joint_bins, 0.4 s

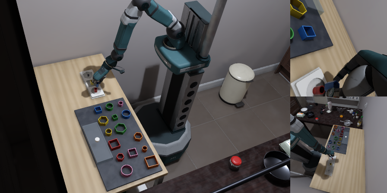R joints 2 42 125 -27 -24, 552 -15 891, 8 -24 -97, 96 29 1, 7, tips 16 29 125, 16 60 126, 7 43 69. Torso joints 721. Base. Camera 1026 1269 2287, -37 -57 -73, -89 43 12

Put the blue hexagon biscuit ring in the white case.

170 137 112 136 128 0 128 128 128 128 128 128 128 128 128 128 128 128 128
